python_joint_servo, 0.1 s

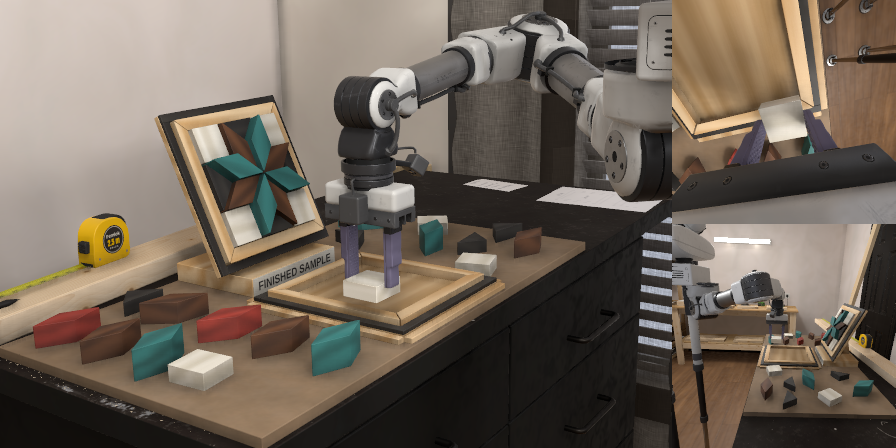R joints 46 106 -86 132 -76 82 -3, 565 128 90, 0 0 -100, -100 2 0, 53. Torso joints 687. Base. Camera -95 1076 460, 58 -77 -25, -80 -59 -4
arm.servo_j([0.810, 1.850, -1.506, 2.312, -1.318, 1.432, -0.054])
arm.gripper.move(0.053)
torso.move(0.687)
base.move(0.000, 0.000, 0.000)

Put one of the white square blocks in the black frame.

arm.servo_j([0.911, 1.829, -1.526, 2.349, -1.349, 1.431, -0.138])
arm.gripper.move(0.045)
